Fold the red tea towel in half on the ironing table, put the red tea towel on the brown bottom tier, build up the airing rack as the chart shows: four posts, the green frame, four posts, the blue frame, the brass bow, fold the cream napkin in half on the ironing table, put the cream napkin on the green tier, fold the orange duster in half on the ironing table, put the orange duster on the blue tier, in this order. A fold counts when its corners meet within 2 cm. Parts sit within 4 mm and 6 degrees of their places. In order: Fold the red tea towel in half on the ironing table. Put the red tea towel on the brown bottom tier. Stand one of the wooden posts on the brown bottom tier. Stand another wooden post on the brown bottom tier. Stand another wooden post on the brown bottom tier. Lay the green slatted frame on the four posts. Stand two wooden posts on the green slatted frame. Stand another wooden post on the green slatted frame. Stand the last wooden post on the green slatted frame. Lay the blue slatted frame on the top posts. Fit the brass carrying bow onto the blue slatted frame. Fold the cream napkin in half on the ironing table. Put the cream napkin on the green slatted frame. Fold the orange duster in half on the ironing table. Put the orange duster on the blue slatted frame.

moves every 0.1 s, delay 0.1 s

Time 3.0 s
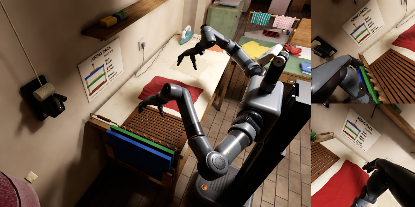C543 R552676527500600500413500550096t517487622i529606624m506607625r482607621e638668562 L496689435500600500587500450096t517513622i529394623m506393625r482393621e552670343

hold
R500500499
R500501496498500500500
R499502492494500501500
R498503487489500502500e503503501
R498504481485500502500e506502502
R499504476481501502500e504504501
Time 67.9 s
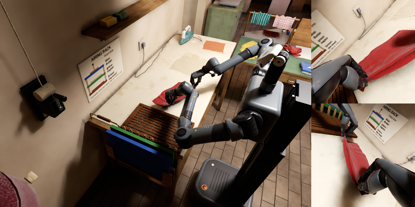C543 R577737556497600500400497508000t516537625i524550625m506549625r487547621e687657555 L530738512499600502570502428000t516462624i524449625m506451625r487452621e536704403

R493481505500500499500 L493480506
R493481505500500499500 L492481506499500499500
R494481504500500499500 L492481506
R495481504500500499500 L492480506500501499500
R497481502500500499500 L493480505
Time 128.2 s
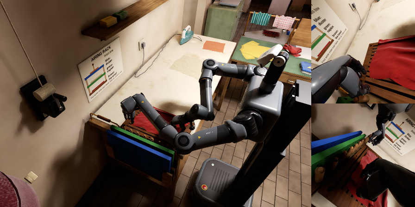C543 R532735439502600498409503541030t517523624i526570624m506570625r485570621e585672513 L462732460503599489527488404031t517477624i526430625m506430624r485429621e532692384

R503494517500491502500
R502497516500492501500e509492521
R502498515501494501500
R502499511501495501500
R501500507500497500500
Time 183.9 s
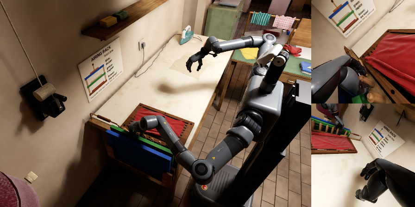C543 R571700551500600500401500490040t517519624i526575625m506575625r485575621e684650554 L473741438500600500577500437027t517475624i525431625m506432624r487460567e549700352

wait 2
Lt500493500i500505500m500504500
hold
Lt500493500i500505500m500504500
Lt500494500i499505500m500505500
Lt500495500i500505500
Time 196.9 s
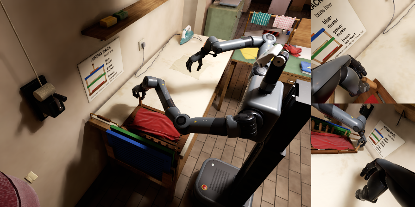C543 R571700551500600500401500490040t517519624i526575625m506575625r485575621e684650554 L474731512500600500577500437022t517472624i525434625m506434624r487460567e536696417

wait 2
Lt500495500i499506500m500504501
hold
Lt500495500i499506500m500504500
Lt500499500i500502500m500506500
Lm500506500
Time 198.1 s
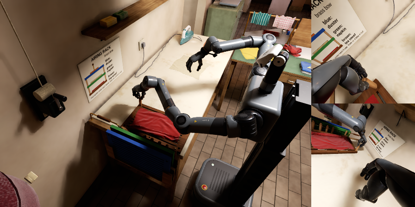C543 R571700551500600500401500490040t517519624i526575625m506575625r485575621e684650554 L474731512500600500577500437011t516467624i525440625m506441625r487460565e536696418

Lm500509496r500500497
Lt503479493r500500497
Lt503479492m500509495r500500497
Li499513495r500500497
Lt503482493i499511495m500508496
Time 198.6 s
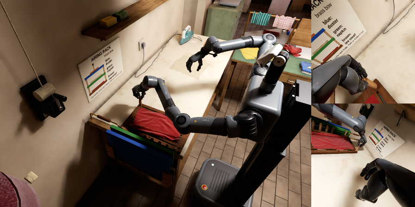C543 R571700551500600500401500490040t517519624i526575625m506575625r485575621e684650554 L474731512500600500577500437009t516466623i525441625m506441624r487459561e536696418

Li499508497r500499498
Lt502484494
Lt502483494r500499499
L500502499t502482493i499509496m500509496r500499500
L500501499t503480492i499511496m500511495
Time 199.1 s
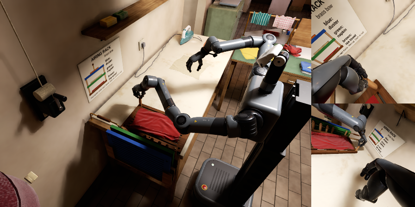C543 R571700551500600500401500490040t517519624i526575625m506575625r485575621e684650554 L474730512499600501577501437004t517463622i524443624m506441624r487458558e536696417

L500500500
Lt503479491i499512495m500512494
Lt503478491i499513495m500513494r500500499
Lt503477490i499514495
Lt504476489i499514494m500514493
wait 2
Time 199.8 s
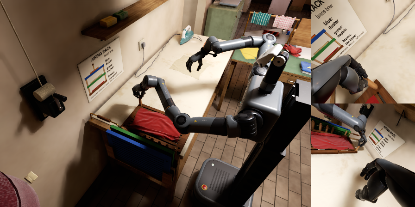C543 R571700551500600500401500490040t517519624i526575625m506575625r485575621e684650554 L473730512499600501577501437004t517462622i524444625m506441625r487458557e536696418

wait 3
L500501499
L500502499
L501503499
L501504500
L500505500
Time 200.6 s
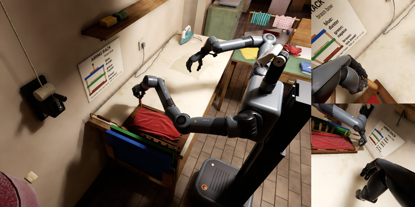C543 R571700551500600500401500490040t517519624i526575625m506575625r485575621e684650554 L474730512499600501577501437004t517462622i524444624m506441625r487458557e536696417

L500506499
hold
L500507499
L500508499
L500509499
L500510499
L500511499
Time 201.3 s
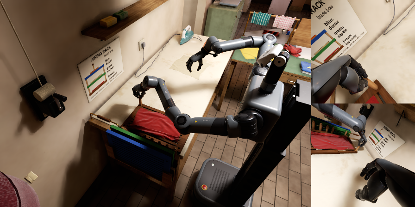C543 R571700551499600500401500490040t517519624i526575625m506575625r485575621e684650554 L474730513498600502577502436004t517462622i524444624m506441624r487458557e536696417

L500512499
L500513499
hold
L500514499
L500515499
L500516499
L500517499
L499518498
L499519498
L499520498
L500521499
hold
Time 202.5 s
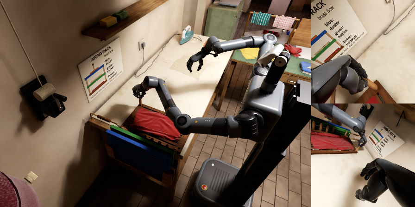C543 R572700550499600500401499490040t517519624i526575625m506575625r485575621e684650554 L474730513497600502577504436004t517463622i524444624m506441624r487458557e536697417

L499522498
L499523498
L497503502500500499500
L497503502
hold
hold
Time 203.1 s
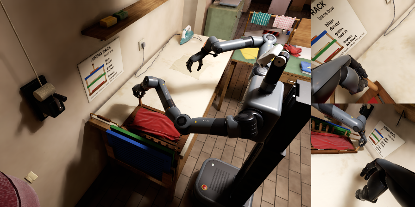C543 R571700551500600500401500490040t517519624i526575625m506575625r485575621e684650554 L473730513497600503577504436003t517462622i524444624m506441624r487458557e536697417

hold
hold
hold
L500504499
L501504498499500499500
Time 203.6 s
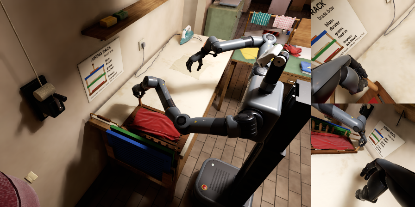C543 R571700551500600500401500490040t517519624i526575625m506575625r485575621e684650554 L473730513497600503577504436003t517462622i524444624m506441624r487458557e536696417

hold
L501503499499500499500
hold
L501503498498500498500
L501502498
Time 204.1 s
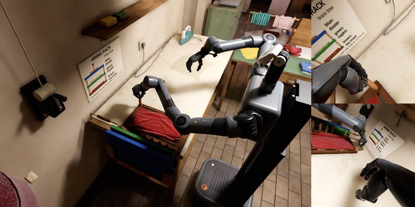C543 R571700551500600500401500490040t517519624i526575625m506575625r485575621e684650554 L473730513498600502577503436003t517462622i524443624m506441625r487458557e536696417

L501502499499499498500
L501501499499499498500
hold
L500500499499500499500t503477490r500499499
hold
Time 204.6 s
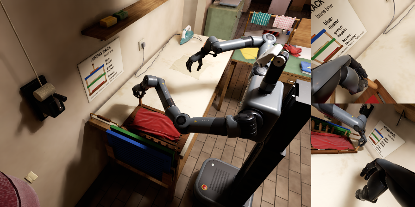C543 R571700551500600500401500490040t517519624i526575625m506575625r485575621e684650554 L474730512500600500578501437004t517462622i524443624m506441625r487458557e536696418

L500499500
hold
hold
hold
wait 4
L501498499
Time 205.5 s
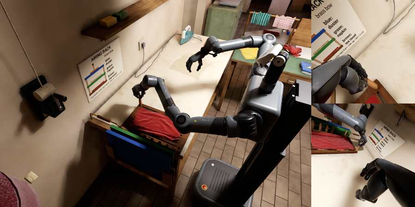C543 R571700551500600500401500490040t517519624i526575625m506575625r485575621e684650554 L473730512500600500578500437004t517462622i524443624m506441625r486457556e536695418

hold
L501498500
L501498500
hold
L500498499
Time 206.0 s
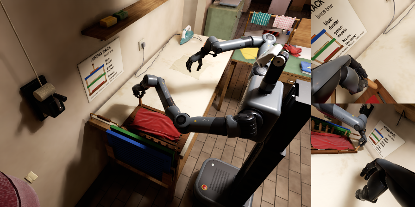C543 R571700551500600500401500490040t517519624i526575625m506575625r485575621e684650554 L474729512500600500578500437004t517462622i524443624m506441625r486457556e536695418

hold
L501498500
L501498500t504478491i499515494m500515492
hold
hold
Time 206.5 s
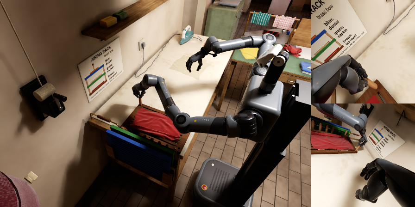C543 R571700551500600500401500490040t517519624i526575625m506575625r485575621e684650554 L474728512500600500578500437004t517462622i524443624m506441625r486457556e536695418

hold
hold
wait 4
L501499499
hold
hold
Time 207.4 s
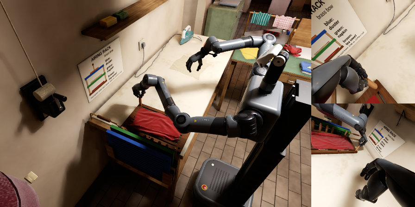C543 R571700551500600500401500490040t517519624i526575625m506575625r485575621e684650554 L474728512500600500578500437004t517462622i524443625m506441625r486457556e536695418

hold
L501500499
L501501499
L500502499
L500502500
L501503500
L501502500
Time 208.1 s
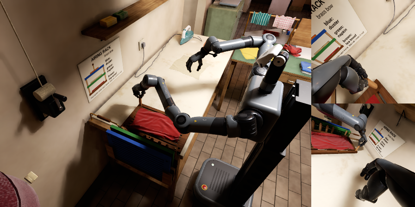C543 R571700551500600500401500490040t517519624i526575625m506575625r485575621e684650554 L474729512500600500578500437004t517462622i524443625m506441625r486457556e536695418

L500502499
L500502500
hold
L500500500500500500500
L500500499
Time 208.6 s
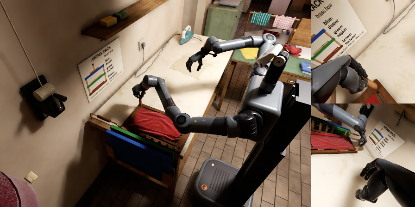C543 R571700551500600500401500490040t517519624i526575625m506575625r485575621e684650554 L474730512500600500578500437004t517462622i524444625m506441625r486457556e536696418

hold
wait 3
Lt502480492i499513495m500514493
Lt501491497i500506498m500506497
Lt500501500i500499500m500499500
hold
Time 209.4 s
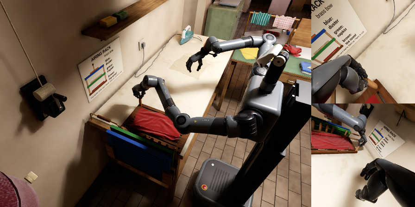C543 R571700551500600500401500490040t517519624i526575625m506575625r485575621e684650554 L474730512500600500578500437005t517463623i524443625m506441625r486457556e536696418

Lt500501500i500498500m500498500
Lt500502500i500497500m500497500
Lt500504500i500496500m500496500
Lt500510501i501488500m500492500r500502504
Li501490500r500503506
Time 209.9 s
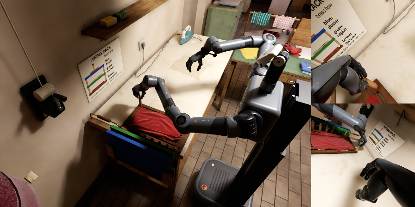C543 R571700551500600500401500490040t517519624i526575625m506575625r485575621e684650554 L474730512500600500578500437012t517467623i525439625m506437625r486457556e536696418

Li501494500r500502507
Lr500501506
Lr500500504
Lt500501500r500500503
hold
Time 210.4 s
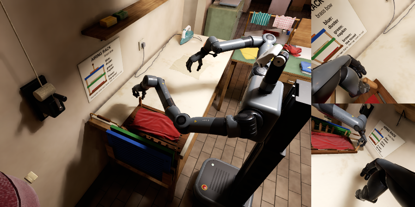C543 R571700551500600500401500490040t517519624i526575625m506575625r485575621e684650554 L474730512500600500578500437027t517475624i525431625m506431625r487460566e536696418

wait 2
L500497500
L500494500
L501491500
L501490500
L500489500
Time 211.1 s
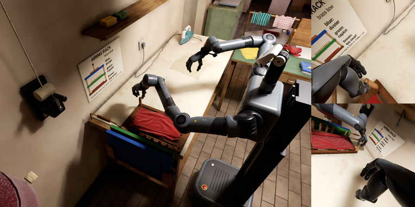C543 R571700551500600500401500490040t517519624i526575625m506575625r485575621e684650554 L474728512500600500578500437027t517475624i525431625m506431625r487460566e536695418

L500489500
L500490500
L500491500
L500493500
L500496500
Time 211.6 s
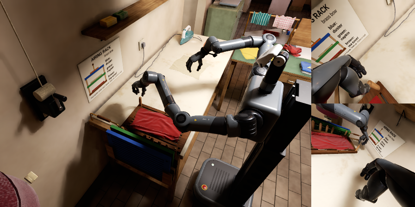C543 R571700551500600500401500490040t517519624i526575625m506575625r485575621e684650554 L474722512500600500578500437027t517475624i525431625m506431625r487460566e535692418

hold
hold
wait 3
R500498500
R500495500e500495500 Le500496500
R500492500e500492500 Le501494500
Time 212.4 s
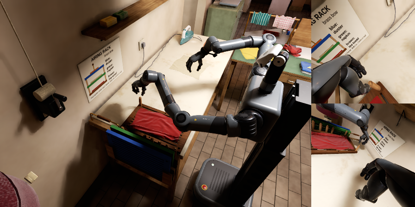C543 R571700551500600500401500490040t517519624i526575625m506575625r485575621e684650554 L474721512500600500578500437027t517475624i525431625m506431625r487460566e535692419

R500491499e500490500 Le501494500
R501490499e500489500 Le501494500
R500487500e500487500 L500501500e501492500
R500485500e500485500 Le502491500
R500483500e500483500 Le502490500
